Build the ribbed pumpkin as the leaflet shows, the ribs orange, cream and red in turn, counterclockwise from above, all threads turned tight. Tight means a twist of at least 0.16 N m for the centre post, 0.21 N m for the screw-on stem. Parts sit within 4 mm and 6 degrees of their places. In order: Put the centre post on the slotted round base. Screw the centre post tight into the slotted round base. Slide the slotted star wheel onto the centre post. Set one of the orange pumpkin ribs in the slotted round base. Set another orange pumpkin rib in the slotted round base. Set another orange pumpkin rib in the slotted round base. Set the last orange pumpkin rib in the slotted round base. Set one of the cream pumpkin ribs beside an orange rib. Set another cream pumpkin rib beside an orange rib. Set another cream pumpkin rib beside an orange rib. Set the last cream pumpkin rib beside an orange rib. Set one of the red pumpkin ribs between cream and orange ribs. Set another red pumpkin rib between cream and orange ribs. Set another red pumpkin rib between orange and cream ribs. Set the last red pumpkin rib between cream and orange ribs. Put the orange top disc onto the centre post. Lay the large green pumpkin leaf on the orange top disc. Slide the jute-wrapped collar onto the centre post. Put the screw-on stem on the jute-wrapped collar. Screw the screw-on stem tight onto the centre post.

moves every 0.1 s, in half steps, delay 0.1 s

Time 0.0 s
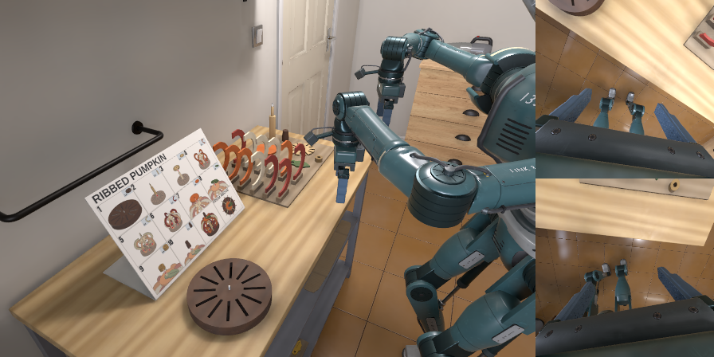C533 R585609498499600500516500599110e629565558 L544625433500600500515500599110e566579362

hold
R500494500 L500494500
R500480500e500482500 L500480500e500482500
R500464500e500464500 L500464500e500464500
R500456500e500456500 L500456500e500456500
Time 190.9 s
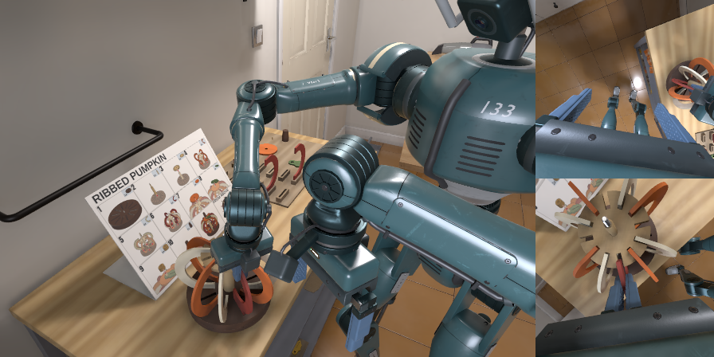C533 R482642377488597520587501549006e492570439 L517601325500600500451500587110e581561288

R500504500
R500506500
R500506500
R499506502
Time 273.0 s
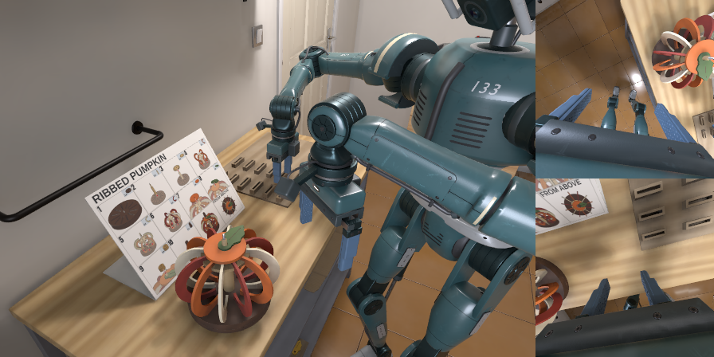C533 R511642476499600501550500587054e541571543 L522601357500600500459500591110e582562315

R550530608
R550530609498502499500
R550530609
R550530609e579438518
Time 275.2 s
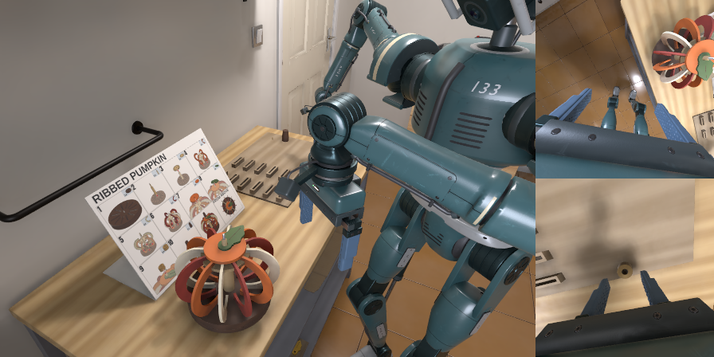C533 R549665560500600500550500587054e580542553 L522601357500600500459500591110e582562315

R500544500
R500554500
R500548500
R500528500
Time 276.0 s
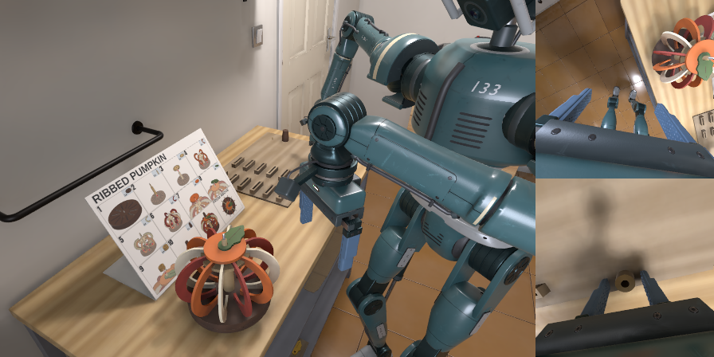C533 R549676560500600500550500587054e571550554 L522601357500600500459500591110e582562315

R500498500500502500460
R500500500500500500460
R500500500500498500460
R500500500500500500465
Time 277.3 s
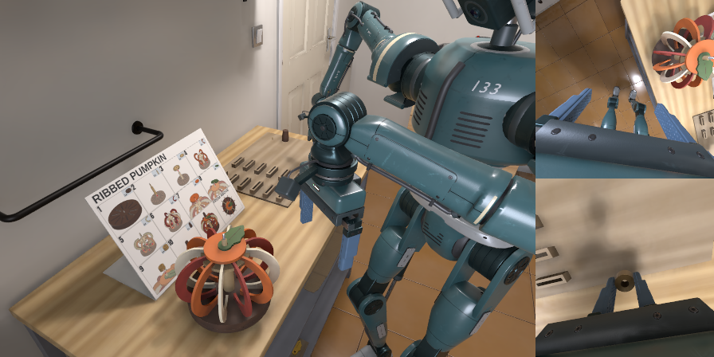C533 R544666549500600500547500588031e574542553 L522601357500600500459500591110e582562315

R450468391500490500500
R448468390498490499500
R448468390498490499500
R448468390500492500500
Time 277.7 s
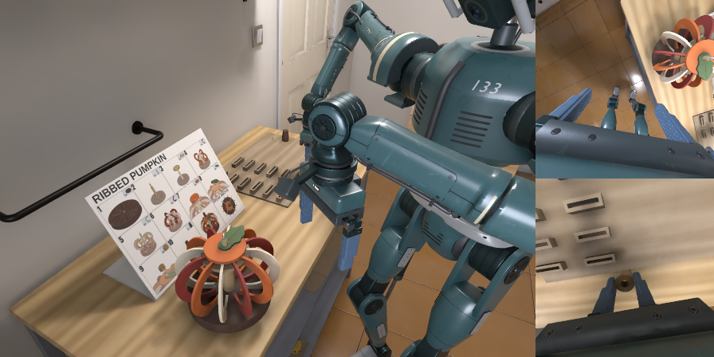C533 R533659526500600500540500591031e570546553 L522601357500600500459500591110e582561315

R450468391500492500500
R450468391498490499500
R450468391498490499500
R450468391500490500500
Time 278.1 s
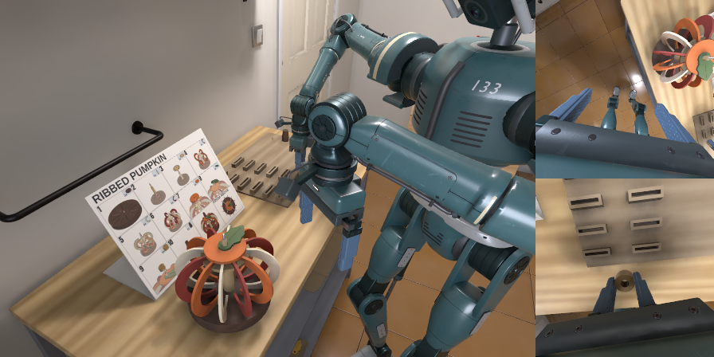C533 R522652502501600500534500594031e557558552 L522601357500600500459500591110e582561315

R448468390499490502500
R448468392499490502500
R448468392500490500500
R450468392500490500500
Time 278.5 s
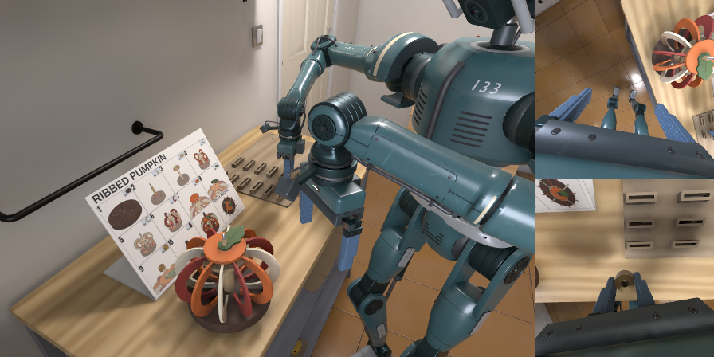C533 R511645478500600500527500596031e539572541 L522601357500600500459500591110e582561315

R448468390500490500500e415542418
R448468390500490500500
R448466390499490502500
R448466390499490502500
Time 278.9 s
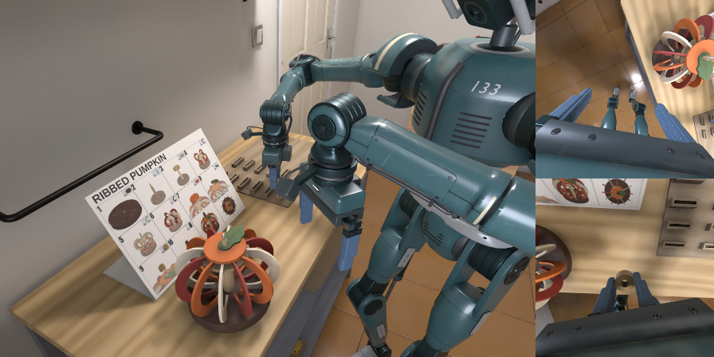C533 R499638454500600500520500598031e521580522 L522601357500600500459500591110e582562315

R448468390500490500500
R448468390500490500500
R448468390499490502500
R448468390497490501500
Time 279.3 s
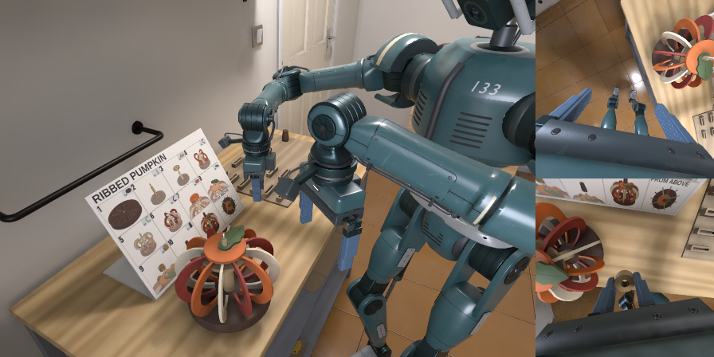C533 R488630430501600501513499599031e511581497 L522601357500600500459500591110e582561315

R448468390497490501500
R448470390499490502500
R452474398499492502500
R458484410499492502500
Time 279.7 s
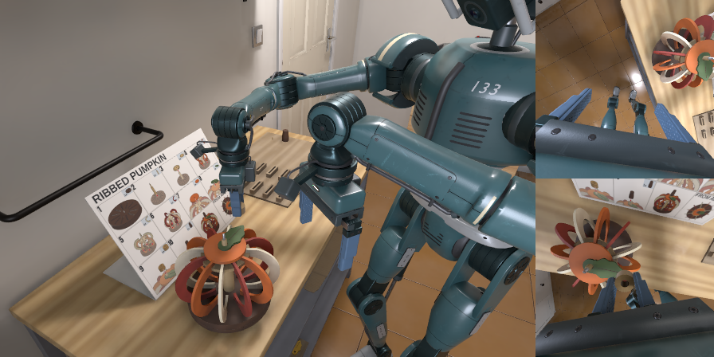C533 R477623406501600500506499600031e508576471 L522601357500600500459500591110e582561315

R472504441
R485522471
R492522493
hold
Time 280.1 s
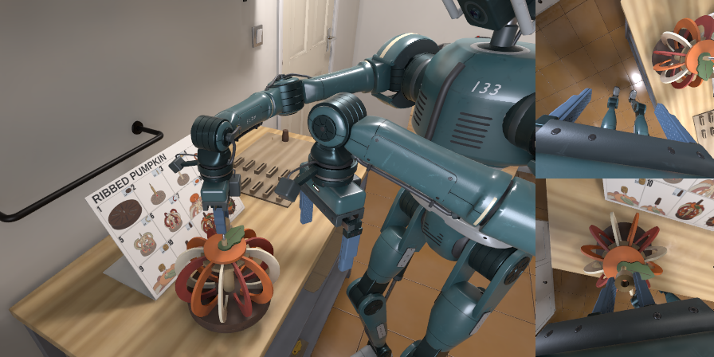C533 R472624395500600500503500600031e510575460 L522601357500600500459500591110e582562315

hold
hold
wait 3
R500502500
R501504498
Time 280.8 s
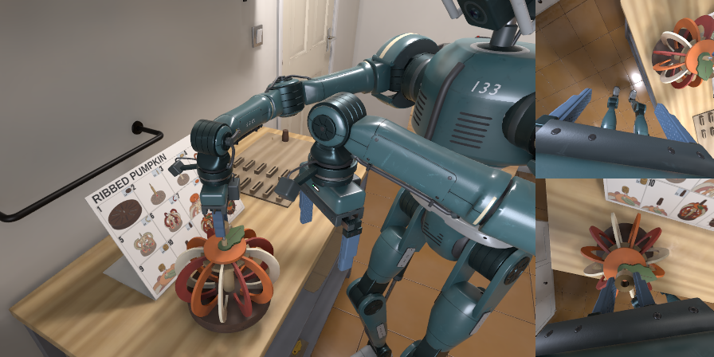C533 R472625395500600500503500600031e510575460 L522601357500600500459500591110e582562315

R503506499
R503506499
R500508500
R500510500
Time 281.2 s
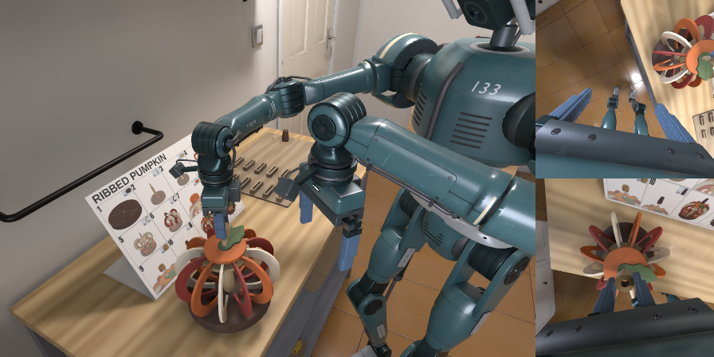C533 R472626395500600500503500600031e510575460 L522601357500600500459500591110e582562315

R500512500
R500512500
R500512500
R500510500
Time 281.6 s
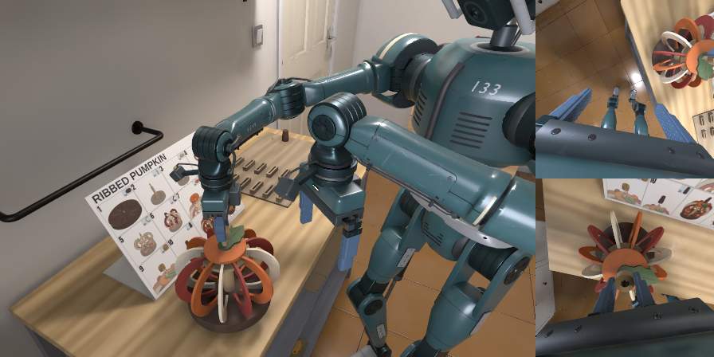C533 R472629395500600500503500600031e510577460 L522601357500600500459500591110e582562315

R500510500
R501512498
R501512498
R500510500
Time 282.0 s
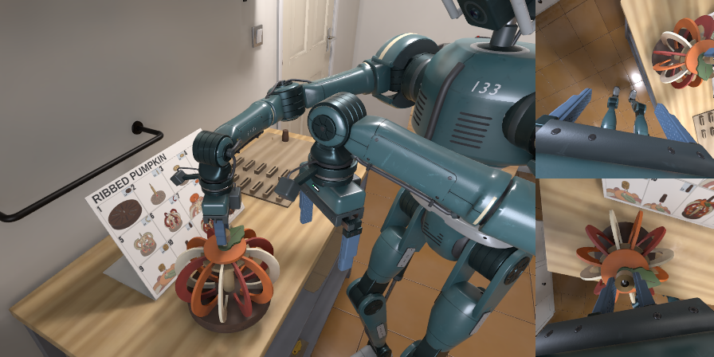C533 R472631395500600500503500600031e510578460 L522601357500600500459500591110e582561315

R497512501
R497512501
R498512499
R498514499
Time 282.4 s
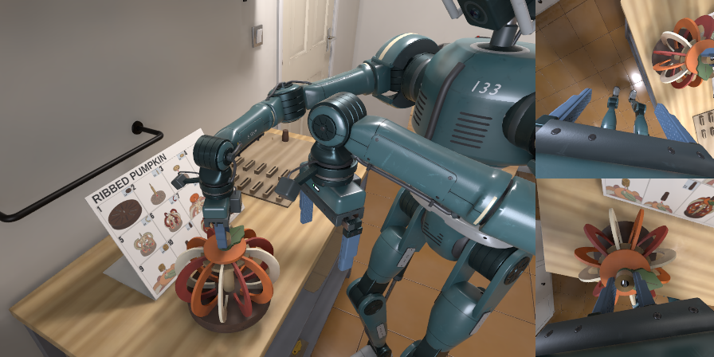C533 R472633395500600500503500600031e510579459 L522601357500600500459500591110e582562315

R498510499
hold
R497506501
hold
hold
R498500499
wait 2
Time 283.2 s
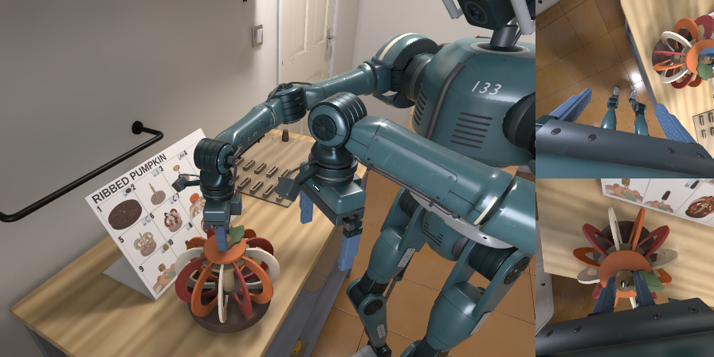C533 R472634395500600500503500600031e511579459 L522601357500600500459500591110e582562315

hold
R500500500
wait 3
R500500500500500500524
hold
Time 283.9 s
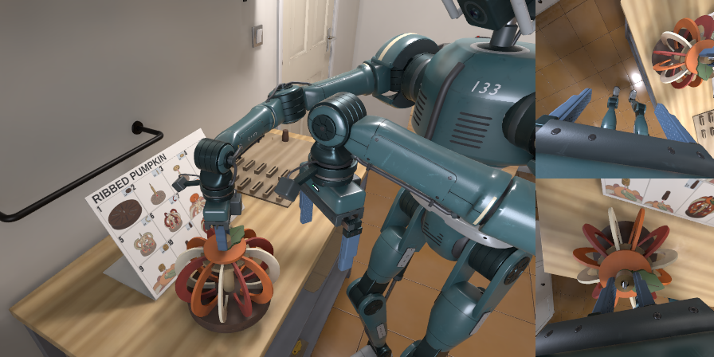C533 R473634395500600500503500600031e511579460 L522601357500600500459500591110e582562315

hold
hold
hold
hold
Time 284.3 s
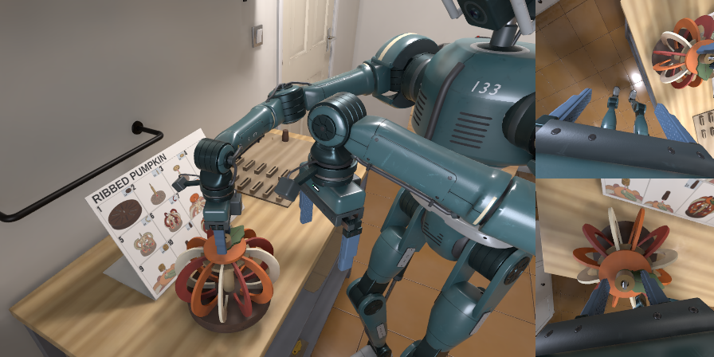C533 R473634395500600500503500600055e511579460 L522601357500600500459500591110e582562315

R500498500
R498488499
R497474501
R499456502
R499446502
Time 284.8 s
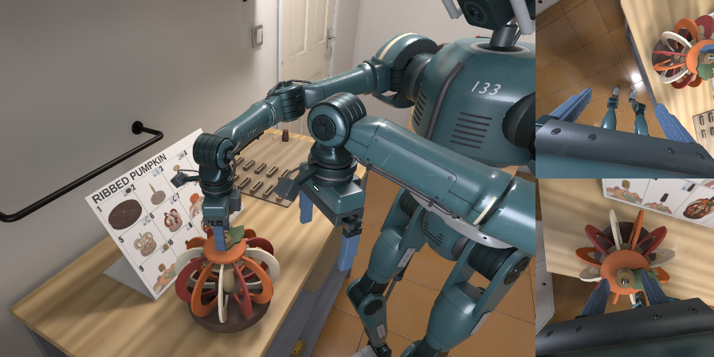C533 R472629395500600500503500600055e510576460 L522601357500600500459500591110e582562315

R500450500
R500464500
R500482500
hold
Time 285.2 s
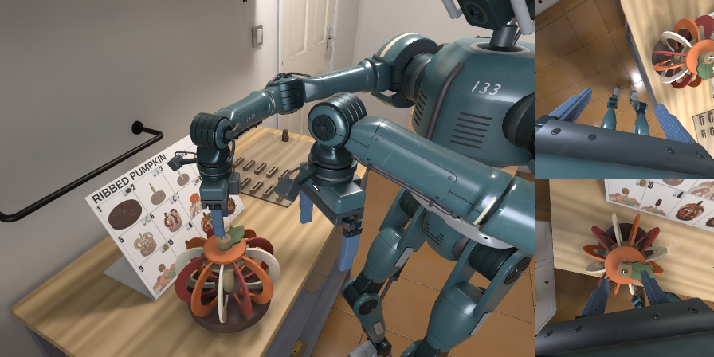C533 R472621395500600500503500600055e509573460 L522601357500600500459500591110e582562315

hold
B499499502
B493495512
B483489530
B474482546
